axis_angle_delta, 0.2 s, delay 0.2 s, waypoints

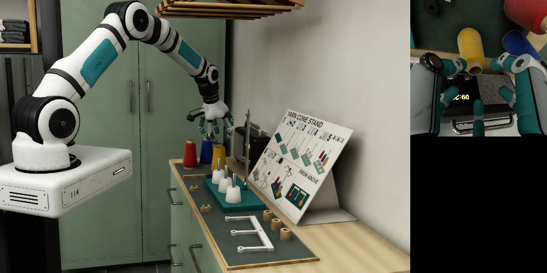R 266 706 157, 11 36 -93, 11 92 37, 66, tips 0 -41 147, 39 -13 147, 24 33 147, -24 33 147, -39 -13 146. Base. Camera 691 -740 463, -31 93 -20, 95 32 1

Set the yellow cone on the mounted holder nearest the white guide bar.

position: 0.0 0.0 -4.0; rotation: -0.83 -0.37 -0.41 0.1; gripper: 6.6; thumb: 0.0 0.0 0.0; index: 0.0 0.0 0.0; middle: 0.0 0.0 0.0; ring: 0.0 -0.1 0.0; little: 0.0 0.0 0.0
base: 0.0 0.0 0.0
